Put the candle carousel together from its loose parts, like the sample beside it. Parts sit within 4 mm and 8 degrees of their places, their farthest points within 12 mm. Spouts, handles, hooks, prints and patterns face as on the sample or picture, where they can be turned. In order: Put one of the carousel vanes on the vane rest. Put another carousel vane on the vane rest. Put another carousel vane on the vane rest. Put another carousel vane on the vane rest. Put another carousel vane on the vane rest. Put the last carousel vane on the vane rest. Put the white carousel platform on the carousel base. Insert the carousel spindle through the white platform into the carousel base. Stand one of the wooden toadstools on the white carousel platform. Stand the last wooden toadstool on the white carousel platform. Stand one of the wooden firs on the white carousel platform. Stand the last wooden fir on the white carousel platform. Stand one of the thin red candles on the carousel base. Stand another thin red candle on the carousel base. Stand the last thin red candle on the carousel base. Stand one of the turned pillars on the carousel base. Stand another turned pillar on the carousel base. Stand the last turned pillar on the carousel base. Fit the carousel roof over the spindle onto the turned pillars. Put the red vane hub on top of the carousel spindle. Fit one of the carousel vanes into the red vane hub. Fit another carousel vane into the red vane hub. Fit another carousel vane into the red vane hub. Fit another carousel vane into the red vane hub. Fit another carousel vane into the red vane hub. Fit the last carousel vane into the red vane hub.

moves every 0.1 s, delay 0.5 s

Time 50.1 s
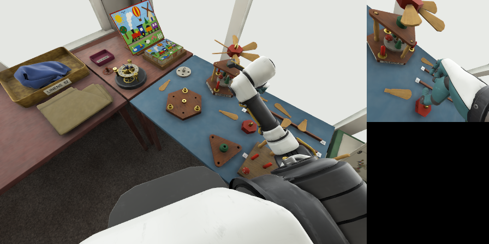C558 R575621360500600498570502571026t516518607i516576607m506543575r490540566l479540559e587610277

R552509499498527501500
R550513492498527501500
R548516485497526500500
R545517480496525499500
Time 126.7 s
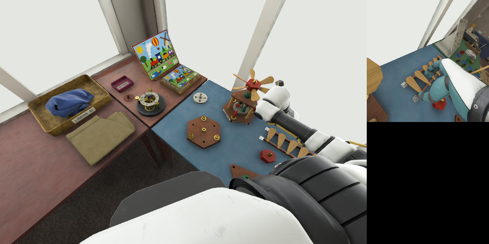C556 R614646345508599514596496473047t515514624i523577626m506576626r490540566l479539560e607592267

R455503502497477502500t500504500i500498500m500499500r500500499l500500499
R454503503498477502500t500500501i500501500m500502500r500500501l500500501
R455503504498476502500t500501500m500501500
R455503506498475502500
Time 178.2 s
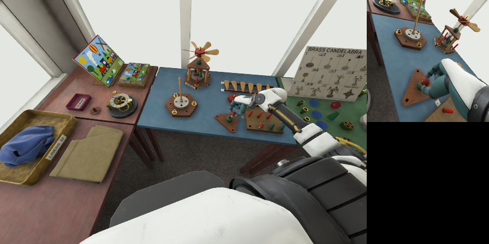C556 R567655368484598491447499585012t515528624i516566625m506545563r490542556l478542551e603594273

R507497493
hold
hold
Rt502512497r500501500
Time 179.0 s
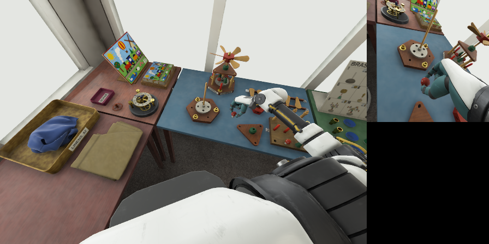C556 R568656367485598490447500585012t515528624i516566625m506545563r490542556l478542551e602594275

R489495512501499501500
R477492526501497502500
R468493536501496502500
R464497541501496502500
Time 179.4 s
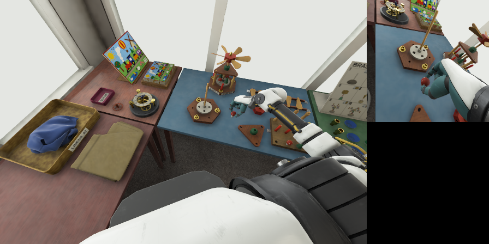C556 R569656367485598490447500585012t516528624i516566625m506545563r490543556l478542551e604594274

R462500540501496502500
R461502538500496502500
R460506534499496501500
R461508528498496500500
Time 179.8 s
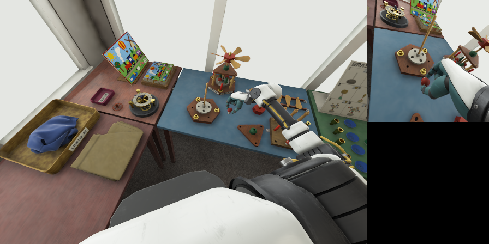C556 R563654374483598491445498583012t516528624i516566625m506545563r490543556l478542551e597600279

R467508518498496500500
R476506510498497500500
R485504504499498499500
R490502501
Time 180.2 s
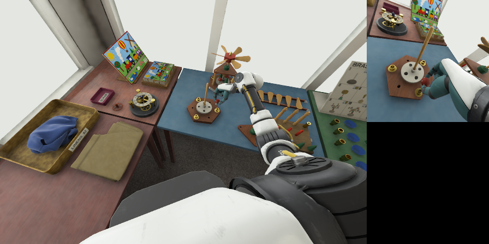C556 R547655391480597489440497580012t516528624i516566625m506545563r490543556l478542551e573609296

R495501499500500500500
R498499499
hold
hold
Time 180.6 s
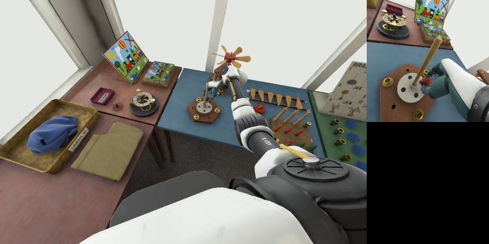C556 R534659399481597484435500576012t516528624i516566625m506545563r490543556l478542551e554604310

hold
R498499499500500499500
R497501500499500498500
R498503501
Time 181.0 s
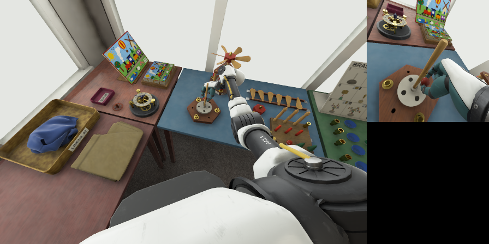C556 R533660399481597484435500576012t516528624i516566625m506545563r490543556l478542551e553604311

R499505500
R500507498
R500506498
R500503498
R499500498
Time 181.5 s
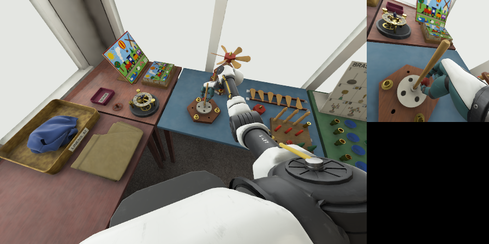C556 R532661400482597483435501576012t516528624i516566625m506545563r490543556l478542551e551603312

hold
hold
Rt501509498i501490498
Rt500503499i500497499
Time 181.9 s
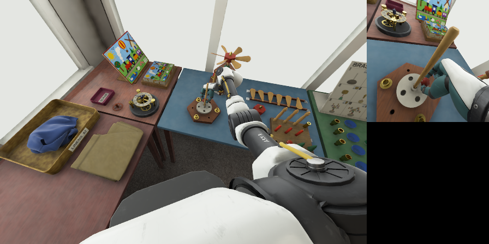C556 R533664400482597483435501576012t516528624i516566625m506545563r490543556l478542551e550602313

Rt500499500i500501500
Rt500497500i500503500
Rt500495500i500505500
Rt500489500i500511500m500499505r500498503l500499504
Ri500509500m500498507r500497504l500499503
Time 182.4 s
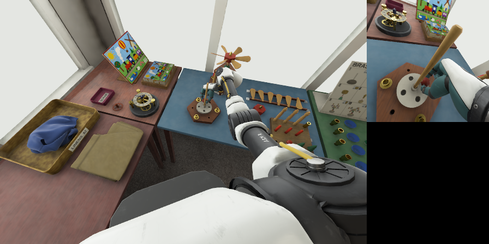C556 R533664400482597483435501576012t516528624i516566625m506545563r490543556l478542551e550602313

Rt499495500m500499509r500498507l501498505
Ri499501500m500500506l500500503
Rm500501504r500499503l500500503
R499496499r500500502l500500502
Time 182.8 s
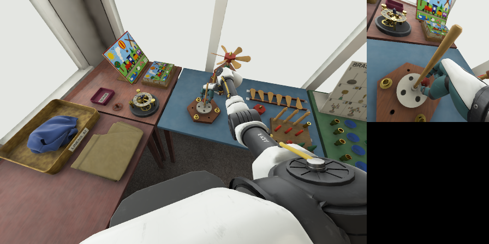C556 R532664400482597483435501576019t516523624i516570625m506545563r490543556l478542551e550602313

R499488499r500500502
R500479499m500500501l500500501
R500476498r500500502l500500501
R500479498
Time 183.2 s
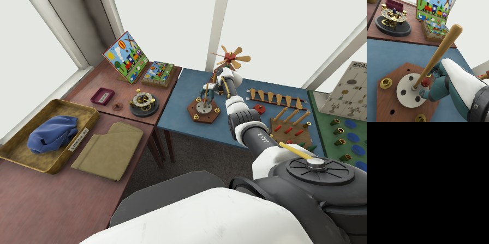C556 R532664400482597483435501576029t515516624i515578625m506543572r490540563l478540556e550602313

R499488498l501499502
Rl501499501
hold
hold
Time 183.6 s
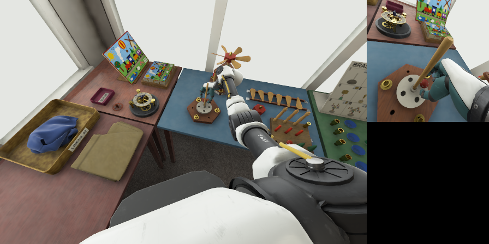C556 R532660400482597483435501576029t515516624i515577626m506544574r490540565l478540558e551603312

R513492492499505496500
R528487484497511492500
R540489477496515490500
R544493473495517488500
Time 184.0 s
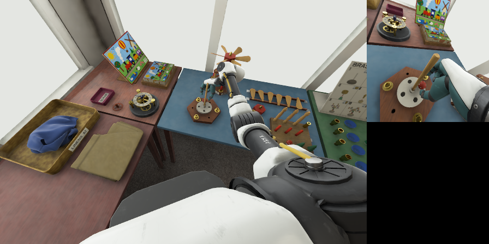C556 R533655400483597483435502576029t515516624i515578626m506544574r490540566l479539560e552603311

R545496471495518487500
R544498471496519487500
R543499471497519487500
R543499470497518487500
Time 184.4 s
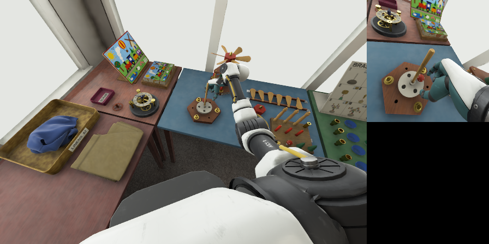C556 R541653396488598482444508582029t515516624i515578626m506544574r490540566l479539559e557607307

R543500470497518487500
R543500470497519487500
R543500470497519486500
R543500469498519486500
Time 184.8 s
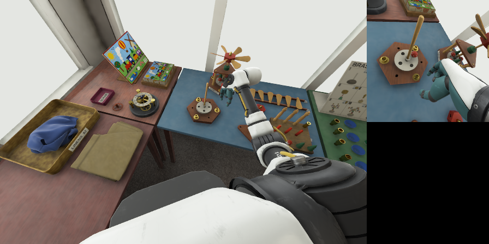C556 R560652384500597478471522593029t515516624i515578626m506544574r490540566l479539559e570612295

R543501469498518487500
R543501469498518487500
R543501469499519486500
R542502470499519486500
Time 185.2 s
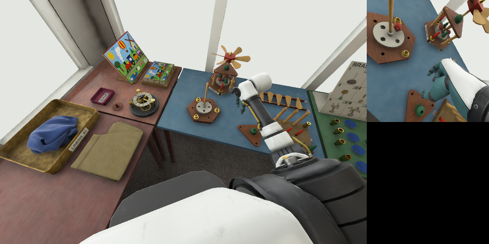C556 R579652371512595472503528596029t515516624i515578626m506544574r490540566l479539559e583611283

R542502470499518486500
R543503470500518486500
R543505470501518486500
R543507471501518487500
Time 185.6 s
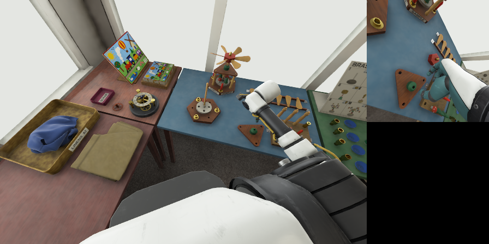C556 R599653357522591465534527590029t515516624i515578626m506544574r490540566l479539559e595605274

R541509473501517489500
R537510477502514491500
R529511482502511493500
R520510487501507495500
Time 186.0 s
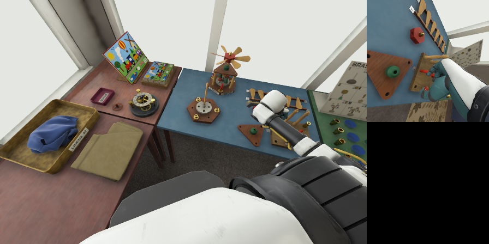C556 R620655342530585457565515575029t515516624i515578626m506544574r490540566l479539559e605595266

R512507493501504497500
R507504496501502498500
R503502498501501499500
hold
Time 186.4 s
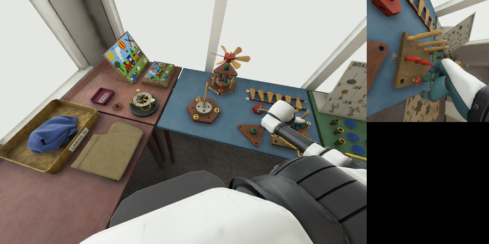C556 R636660332531582452581504559029t515516624i515578626m506544574r490540566l479539559e607594263

hold
hold
hold
R498498500
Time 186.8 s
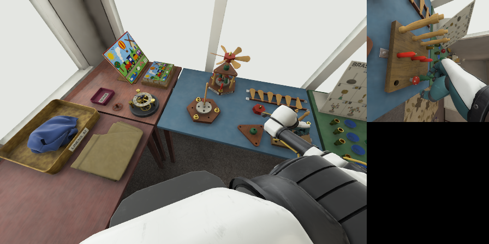C556 R640663330532582452583500555029t515516624i515578626m506544574r490540566l479539559e606595262

R498498501
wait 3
R499507500
R499516501500500499500
R498519501
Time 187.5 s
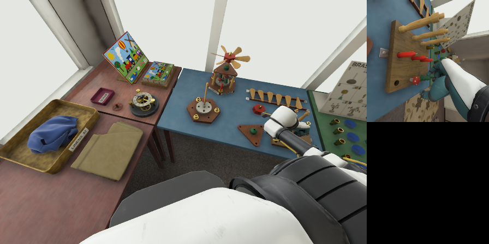C556 R640663330531582452583500555029t515516624i515578626m506544574r490540566l479539559e605596262

R498516500
R498509500
hold
hold
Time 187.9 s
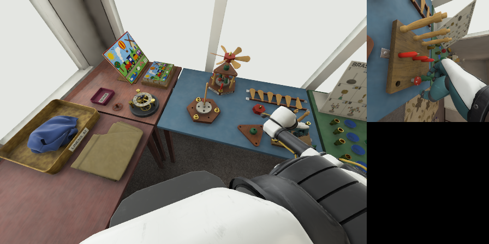C556 R640666330531582452583500555029t515516624i515578626m506544574r490540566l479539559e604598262

Rt500505500i500495500
hold
Rt500505500i500494500
Rt500504500i500494500
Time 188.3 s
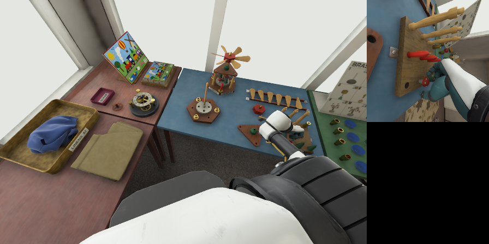C556 R640672330532582452583500555029t515516624i515578626m506544574r490540566l479539559e598605262

Rt500504500i500494500
Rt500504500i500494500
Rt500504500i500494500
Rt500505500i501494500
Rt500501500i500498500
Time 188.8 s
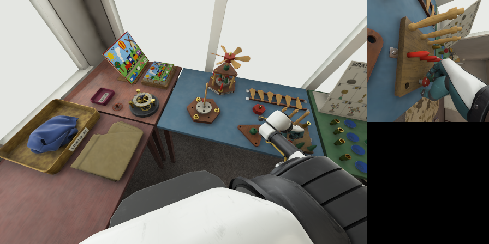C556 R640672330532582452583500555022t515521624i515573626m506544574r490540566l479539559e598605263

Rt500505499i501493498m500500499r500500499
Rt501510497i502489496m500500497r500500497l500500498
Rt501513496i502486495
R499497500i502488496m500500497r500500497l501500497
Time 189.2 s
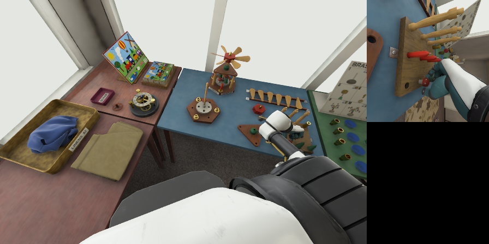C556 R640672330532582452583500555015t515525625i515566626m506544574r490540566l479539559e598605262

R499492500t501514497i502487497m500500497r500500497
R499486500m500500497r500500497l501501497
R499484499m500500497r500500497
R499486499
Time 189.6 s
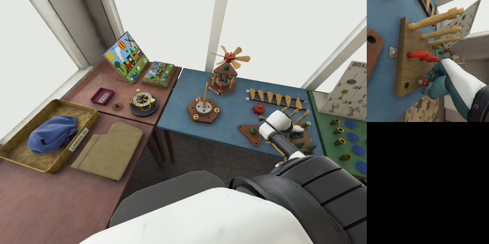C556 R640672330532582452583500555013t515526625i515564625m506544573r490540565l479539559e598605262

R499490500m500500497r500500497l500500498
hold
Rm500500497r499501498l500500498
hold
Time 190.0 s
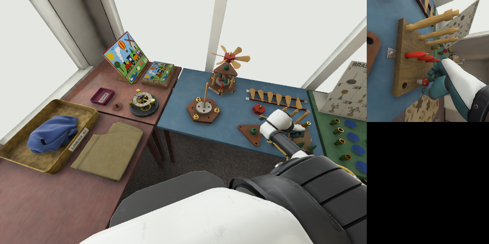C556 R640669330532582452583499555012t515527624i516564626m506544569r491540562l479539556e600603262

R496498501500499500500
R485492505499493500500m500501498r500501499l500501499
R471486510498486500500
R460485515497480500500
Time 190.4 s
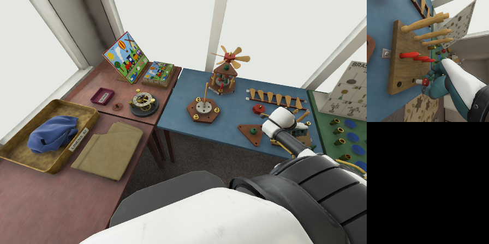C556 R640666330532582452583499555012t515527624i516564626m507544566r491540558l479540553e603599262

R453488518497477501500t502513497r500501499l500501499
R451491519497475502500
R450493519498474502500
R451495518499475502500
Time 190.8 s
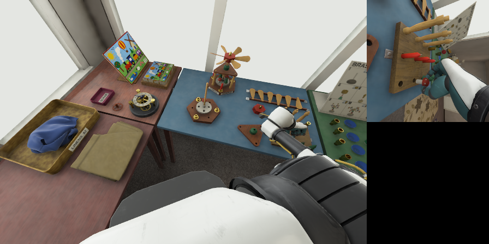C556 R637665331534582453581500559013t515527624i516564626m507544564r490541557l479540552e603599261

R450496518499475502500
R450495518499474502500
R451495517499474502500
R451496517499475502500
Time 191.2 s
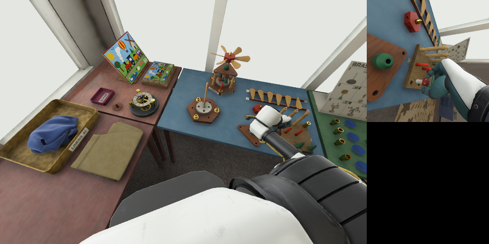C556 R620660339547580464557504582013t516527624i516564626m507545563r490542556l478542551e600604259

R450497517500475502500
R451497517500475502500
R451496517500475502500
R451497517501475501500
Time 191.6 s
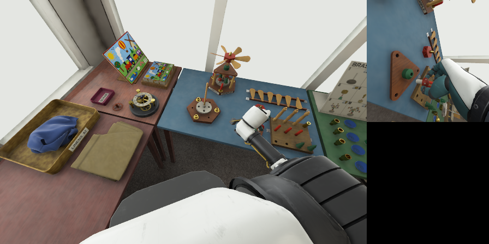C556 R599658348555581482523506597013t516527624i516564626m507545563r490542556l478542551e590613256

R451498517502475501500
R452498517502475501500
R453498517502475501500
R453500518502475501500
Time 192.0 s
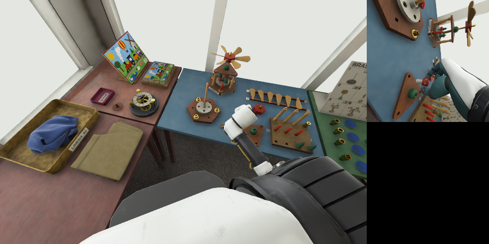C556 R578657356556583502485507599013t516527624i516564626m507545563r490542556l478542551e578622256

R455501520502475501500
R459503522502477501500
R466504523503480501500
R476505520502485502500
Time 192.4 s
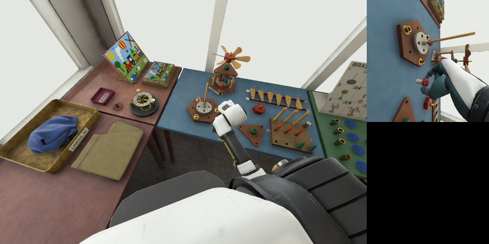C556 R558656365551583524451505587013t516527624i516564626m507545563r490542556l478542551e565628258

R486505516501490502500
R493504512500493501500
R497503508500496501500t503513497i501487496r499501500
R498501503
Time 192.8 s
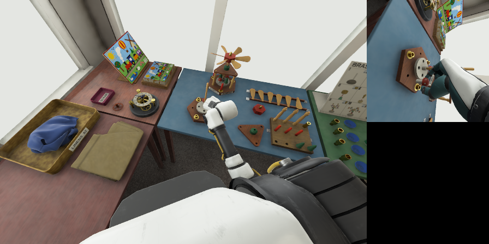C556 R539657374538582543423502564013t516527624i516564626m507545563r490542556l478542551e554630264

R499499500
hold
hold
Rt500514496
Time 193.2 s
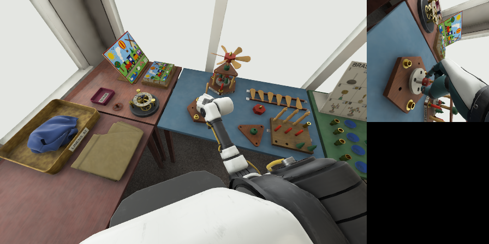C556 R531659382528582550413500550013t516527624i516564626m507545563r490542556l478542551e551629271

hold
hold
hold
hold
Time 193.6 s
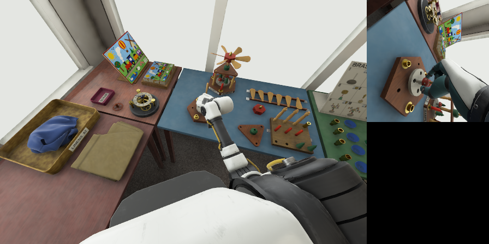C556 R531660383527582550413499549013t518526625i515564626m507545562r489543556l478542551e551629272

R500499498
hold
R499499499t500513497
hold
hold
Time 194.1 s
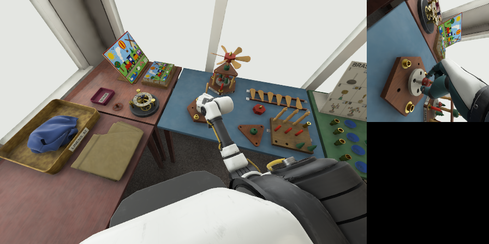C556 R531660383527582550413499549013t517527624i515564626m507545562r489543556l478542551e551629272

R498498500499499497500
R497497501498499494500
hold
hold
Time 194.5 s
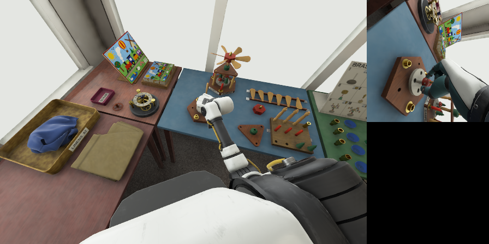C556 R531660383527582550413499549013t517526624i515564626m507545562r489543556l478542551e551629271

hold
hold
hold
hold
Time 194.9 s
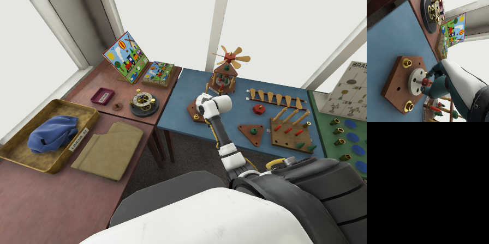C556 R530660383531582549412504548013t517526624i515564626m507545562r489543556l478542551e549629273

R499502499499500500500
R500505499
R500506500t499513497
R499505500
R499505499
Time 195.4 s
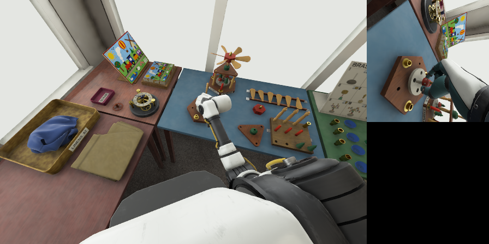C556 R530660383531582549412504548013t517526624i515564626m507545562r489543556l478542551e549629273

R499505499
hold
hold
hold
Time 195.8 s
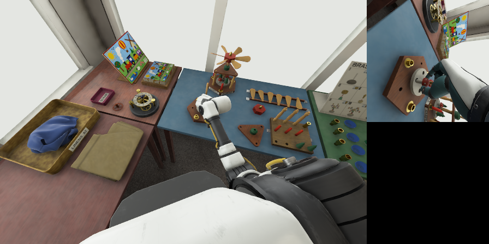C556 R531662383531582548412505548013t516526624i515564626m507545562r489543556l478542551e549629273

Rt501508498i501492498
Rt500501500i500499500
Rt500498500i500502500
Rt500496500i500504500
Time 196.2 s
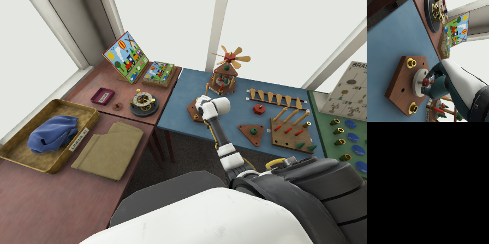C556 R530664383531582548412505548013t515526624i515564626m507545562r489543556l478542551e548629273

Rt500493500i500509500m500500502r500499501l500499501
Rt500490500i500512500m500499506r500498504l501497503
Rt501494500m500498507r500499504l500499504
Ri500504500m500499507r500499507l500499503
Rm500500506l501499505
Rr500499505l501499504
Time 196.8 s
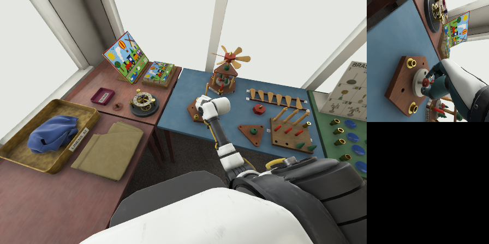C556 R530664383531582548412505548017t514524625i515566626m507545562r489543556l478542551e548629273

R499495499r500500502l501500504
R499486499r500500501
R500478499
R500477500
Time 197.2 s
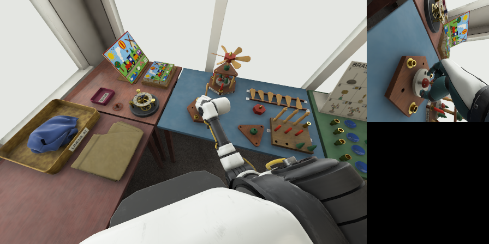C556 R530664383531582548412505548029t515516625i515578626m507543570r490541561l478540554e548629273

R499482500
hold
hold
hold
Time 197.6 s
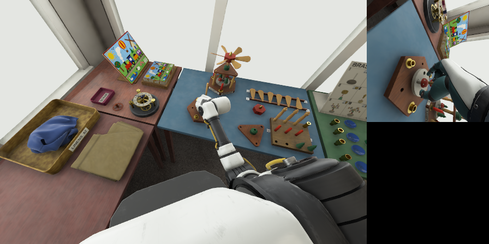C556 R530662383531582548412505548030t515516624i515578626m507544574r490540566l479539559e549629273

R505491486501505500500t500501500i500497499
R513486473501510499500t500506500i500493499l500500499
R526488469499515498500t500505500i500495500l500500501
R538492473498519498500i500497500l501500500
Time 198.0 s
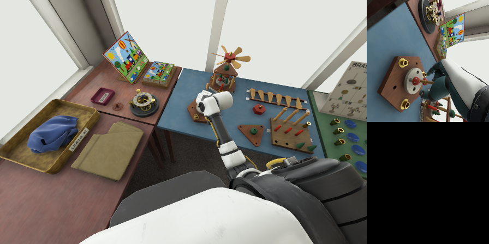C556 R530655383531582548412505548030t515516624i515578626m507544574r490540566l479539559e549628274

R545496478498521499500t500508499i501492499m500500498r500500498l500500499
R548498481497522499500t500501500i500501500m500500501r500500501l501500500
R549499483497523499500i500502500r500500501l500500501
R549500484498523498500l500500501
